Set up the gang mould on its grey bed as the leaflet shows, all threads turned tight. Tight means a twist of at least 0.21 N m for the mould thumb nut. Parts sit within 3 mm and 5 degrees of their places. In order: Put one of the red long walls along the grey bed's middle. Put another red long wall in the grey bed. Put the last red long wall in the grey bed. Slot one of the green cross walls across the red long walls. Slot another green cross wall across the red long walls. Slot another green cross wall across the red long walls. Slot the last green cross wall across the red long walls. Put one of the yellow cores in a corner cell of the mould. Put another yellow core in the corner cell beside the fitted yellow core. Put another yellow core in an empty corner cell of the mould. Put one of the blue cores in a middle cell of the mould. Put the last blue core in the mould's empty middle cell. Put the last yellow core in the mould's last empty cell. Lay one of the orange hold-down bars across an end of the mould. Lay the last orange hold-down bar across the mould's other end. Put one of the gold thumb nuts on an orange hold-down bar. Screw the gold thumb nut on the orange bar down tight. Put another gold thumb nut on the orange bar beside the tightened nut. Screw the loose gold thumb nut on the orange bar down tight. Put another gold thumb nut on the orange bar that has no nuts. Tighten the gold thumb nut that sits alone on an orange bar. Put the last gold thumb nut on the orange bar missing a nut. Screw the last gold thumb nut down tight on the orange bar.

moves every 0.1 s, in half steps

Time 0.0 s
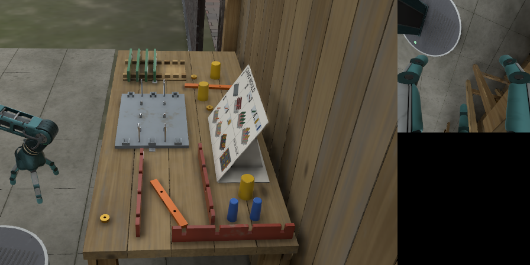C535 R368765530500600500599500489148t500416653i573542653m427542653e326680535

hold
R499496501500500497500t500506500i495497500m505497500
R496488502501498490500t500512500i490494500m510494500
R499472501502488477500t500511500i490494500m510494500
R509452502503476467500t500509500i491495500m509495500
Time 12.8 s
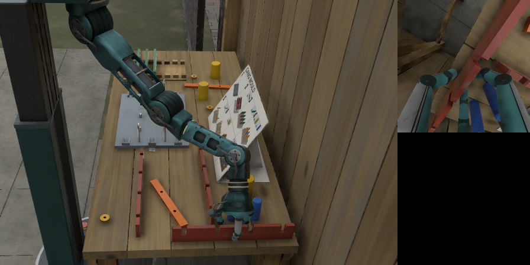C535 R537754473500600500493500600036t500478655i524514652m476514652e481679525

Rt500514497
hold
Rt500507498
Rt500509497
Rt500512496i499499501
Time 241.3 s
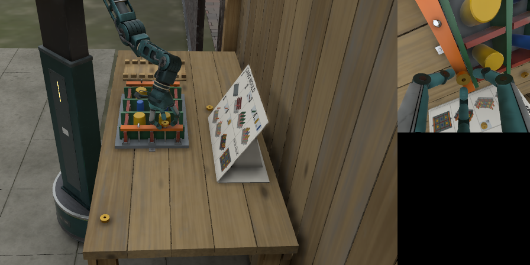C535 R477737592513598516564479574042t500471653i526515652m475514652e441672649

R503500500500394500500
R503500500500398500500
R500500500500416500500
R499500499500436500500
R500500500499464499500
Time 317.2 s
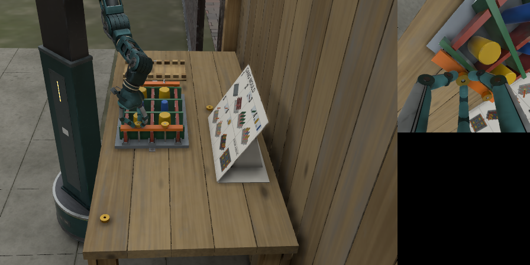C535 R451738591520598506594479526024t500479651i516509651m482510651e427666650

R500500503500614500500
R500500503500614500500
R500500503500614500500
R500500503501612501500
R500498503501612501500
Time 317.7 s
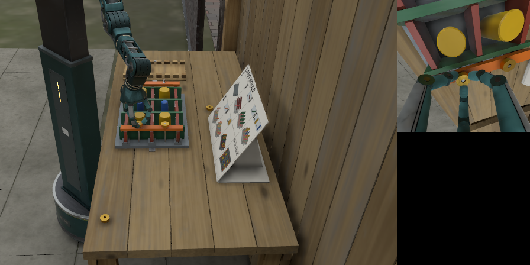C535 R452738591515598485568479430024t500479651i516510651m482510651e428661645

R500498500500614500500
R500500500500614500500
R500500500500614500500
R500498500500614500500
R500500500499614499500
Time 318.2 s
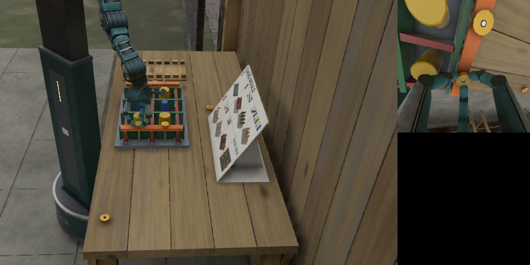C535 R452738591493598480473479406024t500479651i517510651m482510651e426662645

R500500500499610499500
R499498501499592499500
R499500501499570499500
R499500501500540500500
hold
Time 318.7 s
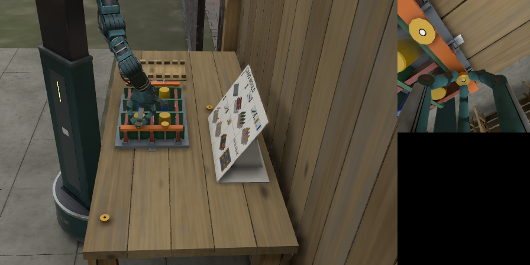C535 R452738591482598490417479449024t500479651i517510651m483510651e423665648

R499500504499502499500
hold
hold
R497500503499492501500t500505498i491496496m508495496
R497500503499482501500t500502499i497499499m503498499
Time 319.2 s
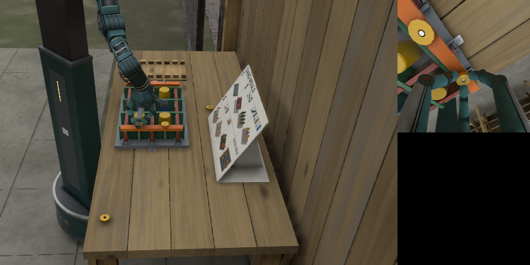C535 R452738591483598490417480448024t500479651i517510651m483510651e423666648

R499498504500462500500t500499500i501500500m499500500
R497498503500438500500t500499500i501501500m499501500
R496500502497412500500t500498500i501501500m498501500
R497500500499394499500t500497500i501501499m497502500
R497498500500386500500t500496500i503501499m496502500
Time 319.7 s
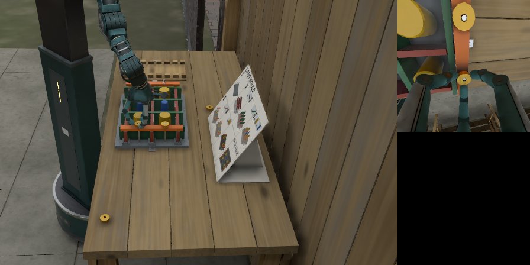C535 R451738591493598481465479408030t500477651i521512652m481511651e425663646

R497498500500386500500t500498500
R499498499500386500500t500499500i503502500
R499500499500386500500t500498501m498501501
R499498499500386500500i502501501m498501501
R500498500500386500500t500497501m498501501
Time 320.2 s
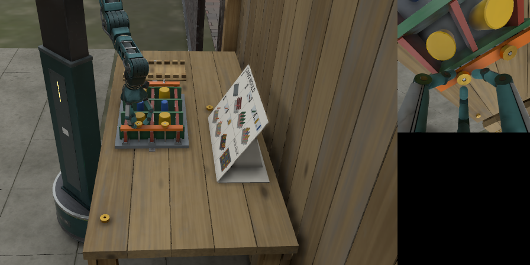C535 R451737591514598485564479426037t500473652i524514652m477513652e427661645

R501500499500386500500i501501501
R499502499500386500500m499501500
R499500499500386500500
R501500499499386501500
R501500499497386500500
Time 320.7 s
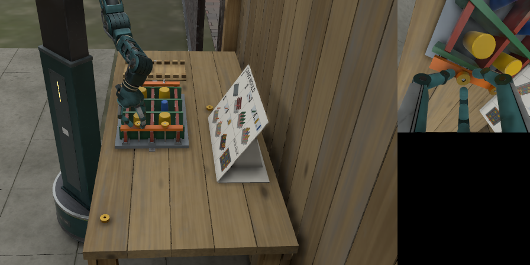C535 R451738591520598505596479520041t500471652i525514652m475514652e427665649

R501500499499386499500
R501500499500386500500
R503500500500386500500
R503500500500386500500
R500500500500390500500
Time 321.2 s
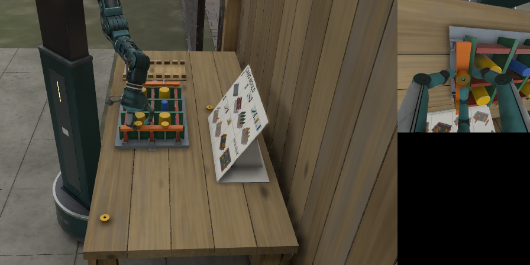C535 R452738591506598521528478594041t500471652i525514652m475514652e424670654

R500498500499408499500
R500500500499430499500
R500500500500462500500
R500500500500486500500
hold
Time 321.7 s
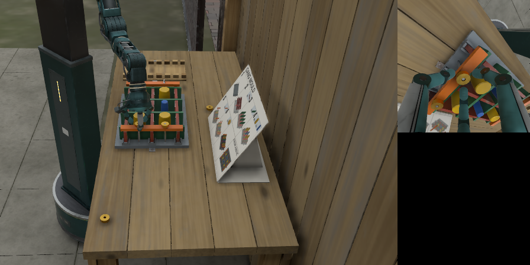C535 R452737590495598520476479595041t500471652i525514652m475514652e423671655

R499500501
hold
R499500501500502500500t500503500i498499500m502499500
R500500500500504500500t500508500i493496500m507496500
R500500500500506500500t500512500i490494500m510494500
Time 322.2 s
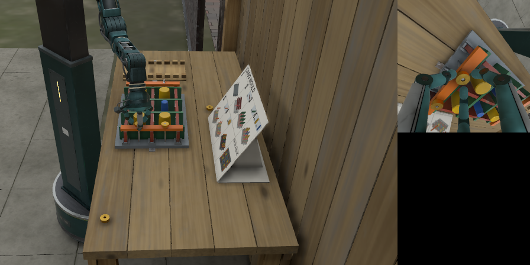C535 R451737591495598520477479595032t500476653i521512653m479512652e423671655

R500500500500512500500t500505500i495497500m505497500
R499500501500522500500t500503498i496498498m503498498
R497502503500542500500t500506496i493496495m507496495
R496502502500562500500t500508495i491495494m509495494
R496500502501584501500t500507497i494496497m506497497
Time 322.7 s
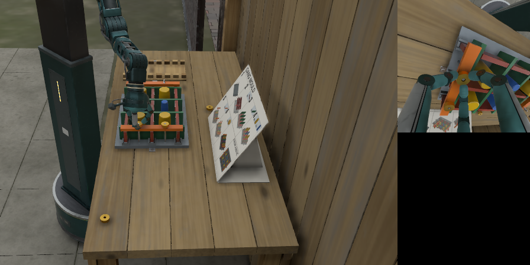C535 R452738591504598521515479597024t500479652i517510651m483510651e423671655

R496500502501604501500t500507497i493496497m506496497
R496500504501612501500i494496498
R496500504500614500500t500508497i493495497m507495497
R496500504500614500500t500509496i492495496m508495496
R497500506501612501500i491494495m509494496
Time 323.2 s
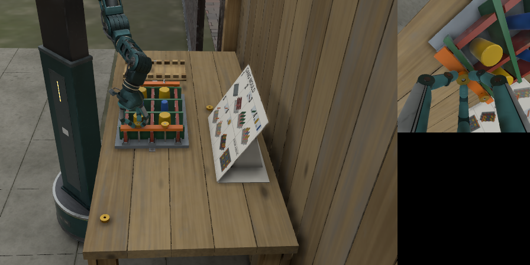C535 R451738591520598507591478535024t500479651i517510651m482510651e426667652

R499500504501612501500t500509496i491494495m509494495
R500500506501612501500i491494495m509494495
R500500506501614501500i491494495
R502500504501614501500
R502500504501614501500i491494495m508494496
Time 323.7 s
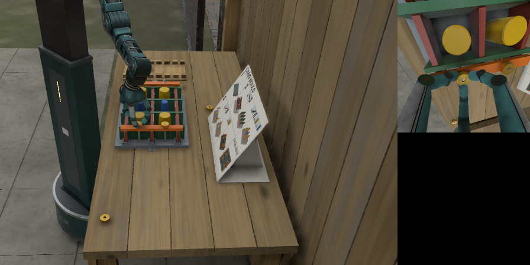C535 R451738591516598487575479437023t500479651i517510651m483510650e428662646

R502500504501612499500
R503500503501612499500
R503500503500612500500i491494495m508494496
R503500503500614500500i491493495m508494496
R503500500500614500500i491493495m508494496
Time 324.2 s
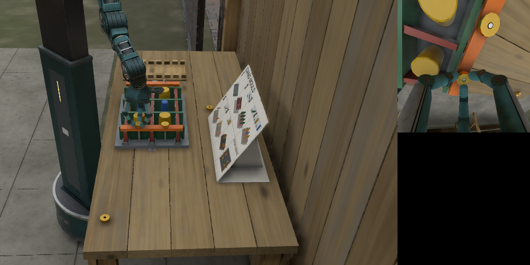C535 R451738591496598479482479404023t500480651i517510651m483510650e426662645

R503500500501614499500i491493495m508494496
R503500500500610500500i490493495m507494497
R501500499500592500500i490493495m507494497
R501500499500568500500i490493495m507494497
R500500500499538499500i490493495m507494497
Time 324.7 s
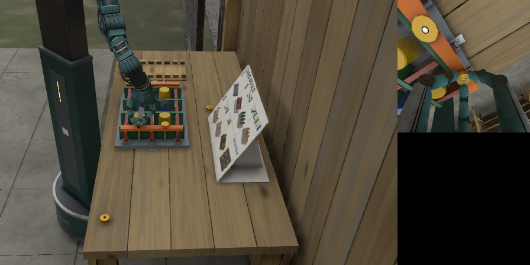C535 R452738591482598490417479448023t500480651i517510651m484509650e423665648

Ri490493495m507494497
Rt500505498i495495497m503497499
Rt500506498i493494496m504496498
Rt500505498i494495497m503497498
Rt500502499i498498499m501499499
R500500500500496500500t500499500i501500500m499500500
R500500500500490500500t500499500
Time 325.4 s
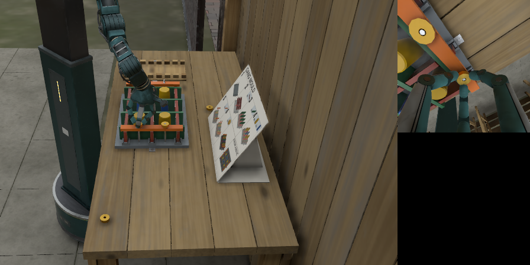C535 R452738591482598489417479449025t500479652i519511651m483510651e423666649

R499500501500484500500t500498500i501501500m499501500
R499500501500470500500t500498500i502501500m498501500
R500500500500452500500t500496500i503502500m496502500
R500498500500428500500i503502500
R497498500500406500500t500497500m497502501
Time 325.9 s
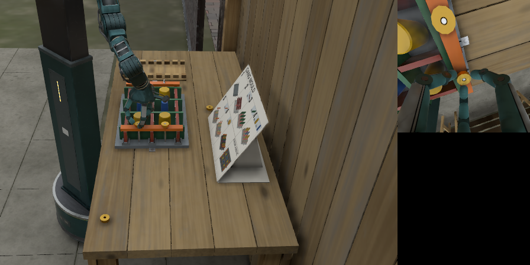C535 R452738591488598483442479421033t500475652i522513652m480512651e424664647

R496498502500396500500t500498500i502501500m497502501
R497498503500396500500t500498500i502501500m497502501
R500498500500396500500t500498501i502501501
R500500500501396501500m498501501
R499500499501396501500
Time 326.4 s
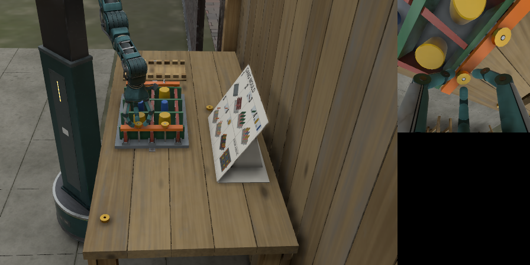C535 R451737591507598480533479408040t500472652i525514652m476514652e427661645

R499500499500396500500
R499498499500394500500
R500500500500394500500
R500500500500396500500
R499500499500396500500
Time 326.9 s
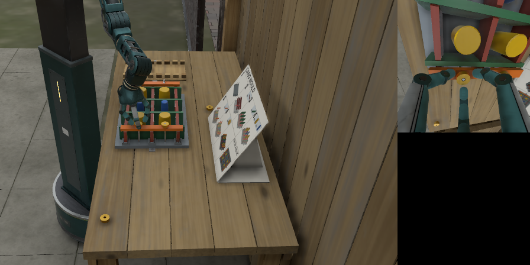C535 R451737591521598495595479476041t500471653i525514653m475514652e428663647

R500500497500396500500
R501500499500396500500
R503500500500396500500
R501500501500394500500
R501500499497394500500
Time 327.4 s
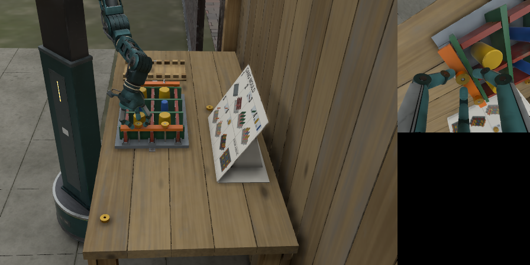C535 R451737591515598515572479566041t500471653i525514653m475514652e426668652

R500502500496396502500
R501500501496396502500
R501500501496400499500
R501500501496416499500
R500500500497436500500
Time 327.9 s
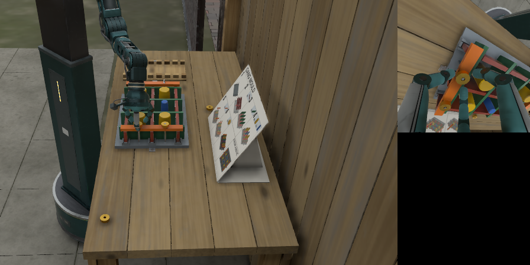C535 R452737591499598518491482598041t500471653i525514653m475514652e423672657

R499502499500464500500
R499500499
hold
hold
R499502501500504500500t500503500i497498500m502499500
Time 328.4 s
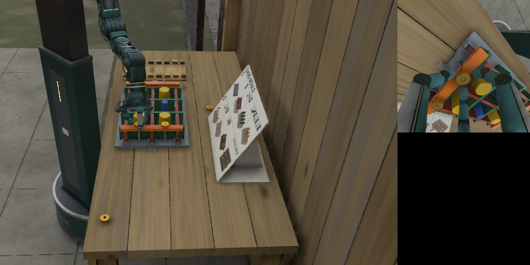C535 R452737591496598517476482595041t500471653i525514653m475514652e422673657

R499504501500506500500t500509500i492496500m507496500
R500504500500512500500t500512500i489494500m510494500
R500502500499520501500t500503499i496498499m503498499
R499500501500538500500t500504497i494497496m505497497
R499502501500556500500t500507495i490494493m509495494
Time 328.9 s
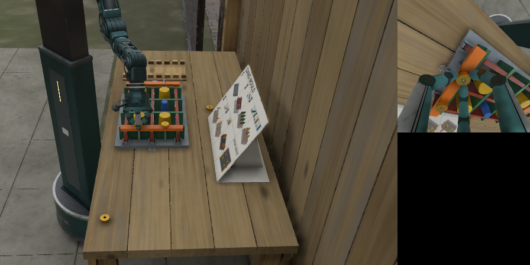C535 R451738591499598518493482598027t500478652i518511652m481511652e422672657

R499502501500578500500t500510495i489494494m511494494
R499500501500596500500t500505498i495497497m506496497
R499500501500602500500i495497498
R499500501500604500500t500506498i494496498m507496497
R499500501501604501500t500508497i492495496m508495496
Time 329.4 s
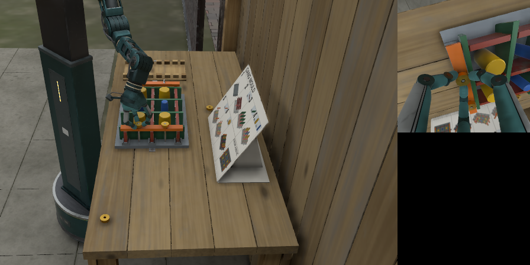C535 R451738591513598512570482569025t500479651i517510651m482510651e426669654

R499500501501604501500t500505498i495497498m505496498
R499500501500604500500m506496497
R499498501500604500500t500506498i494496497m507495497
R499500501500604500500t500507497i492495496m508494496
R499500501500602500500t500509496i491494495m510493495
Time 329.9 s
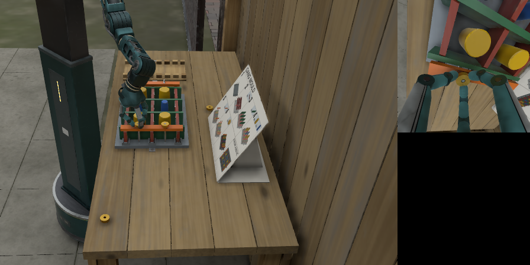C535 R452738591517598496597482481025t500479651i517510651m482510651e429662647

R497498503500584500500i491494495m510493495
R497498503503562500500t500508497m510493495
R497498503503536500500i491494495m510493495
hold
hold
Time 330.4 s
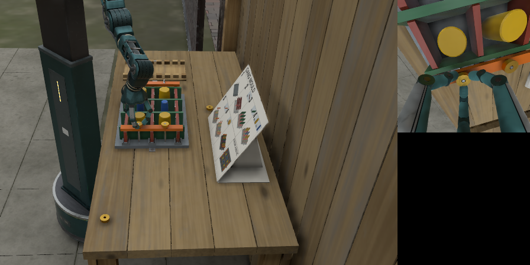C535 R452738591513599489576483438024t500479651i517510651m482510651e430658643

hold
R499498501499492499500t500504499i495497498m505496498
R497498500499482499500t500499500i499500500m501500500
R497498500500464500500i501500500m499500500
R497498500500442500500t500498500i501501500m499501500
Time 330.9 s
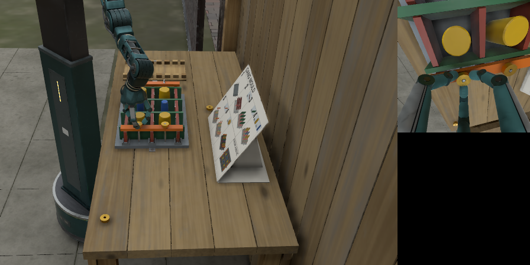C535 R451738591514599492584483448027t500478652i519511652m481511652e430659643

R499498499499418499500t500498500i501501500m498501500
R500498497499402499500t500497500i502501500
R503500497499396499500t500497500i503502500m497502500
R503500497500394500500
R501500499499394501500t500497500i503502500
